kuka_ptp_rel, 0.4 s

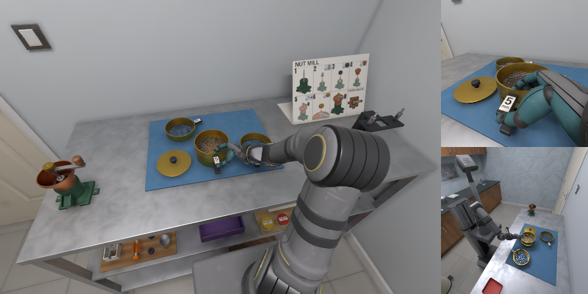R joints 45 21 28 126 88 43 -81, 478 45 87, 4 74 -67, 100 1 7, 44, tips 14 11 105, 19 68 105, 3 68 105. Torso joints 515. Base. Head -13 46. Camera 18 140 648, 67 -16 -73, -23 -97 0

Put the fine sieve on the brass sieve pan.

PTP_REL {A1 0.08, A2 1.01, A3 -0.19, A4 0.11, A5 0.64, A6 -0.11, A7 -0.98}
GRIP(29.1)
